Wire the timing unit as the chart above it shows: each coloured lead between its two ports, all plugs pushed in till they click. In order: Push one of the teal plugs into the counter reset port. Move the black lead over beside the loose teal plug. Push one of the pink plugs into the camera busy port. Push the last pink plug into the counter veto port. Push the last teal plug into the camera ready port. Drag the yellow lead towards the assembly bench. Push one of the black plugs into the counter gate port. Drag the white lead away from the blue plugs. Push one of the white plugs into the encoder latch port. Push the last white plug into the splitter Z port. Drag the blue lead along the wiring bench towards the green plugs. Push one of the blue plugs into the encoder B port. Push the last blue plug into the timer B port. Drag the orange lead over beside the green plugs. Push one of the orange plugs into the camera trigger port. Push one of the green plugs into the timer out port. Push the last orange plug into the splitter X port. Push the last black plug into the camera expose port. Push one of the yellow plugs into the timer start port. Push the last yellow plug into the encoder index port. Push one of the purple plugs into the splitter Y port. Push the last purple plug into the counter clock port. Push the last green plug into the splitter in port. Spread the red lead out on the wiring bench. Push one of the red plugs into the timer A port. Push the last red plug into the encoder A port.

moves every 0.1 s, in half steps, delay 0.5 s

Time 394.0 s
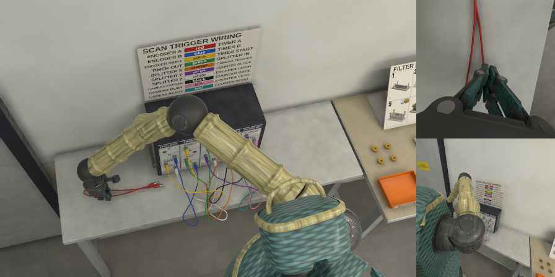C560 R406919423500600500481500402002e491778424

R442514547
R459512538503500503516
R480508523
hold
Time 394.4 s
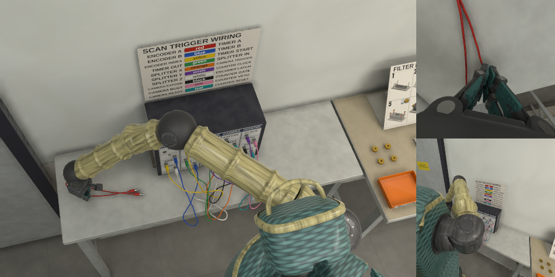C560 R386920428488599507450500413002e485790418

hold
R502498501
R500490500
R500480500
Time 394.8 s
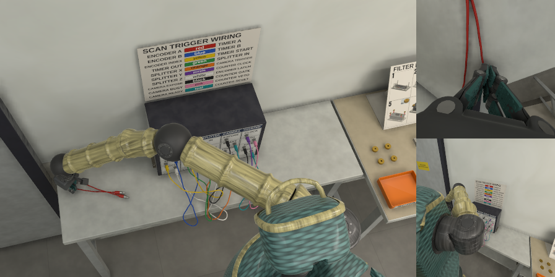C560 R374923437486599509447500415016e483803417

R500464500
R500452500500500500508
R500450500
R500458500
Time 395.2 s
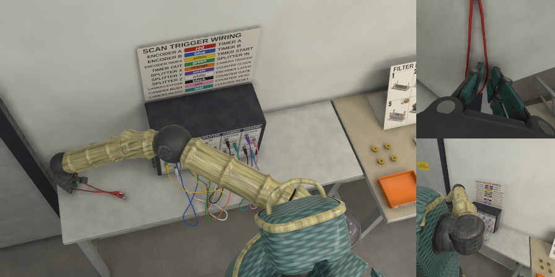C560 R374923438485598509447500415018e483801417

R500476500
hold
hold
hold
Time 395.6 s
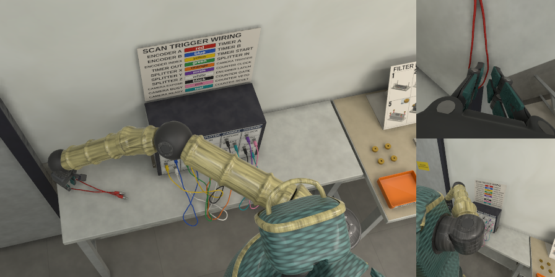C560 R374916438485598510447500415019e484796418

hold
hold
R502476501
R506450500
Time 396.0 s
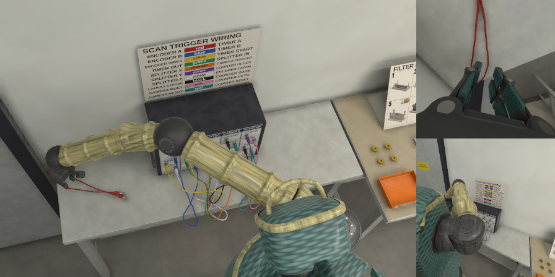C560 R374910438485598509447500415026e485792418

R516422496e521434513
R529404494498500499508
R544394494499498498500
R557398490497494495500
R572406484496492493500
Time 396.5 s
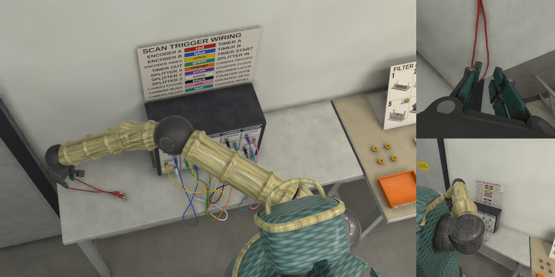C560 R375905438485598510447500415026e486787418

R584416484494490492500e566408524
R598438482493488489500e572422532
R608466481493486488500e568434531
R611504479493486488500e556454528
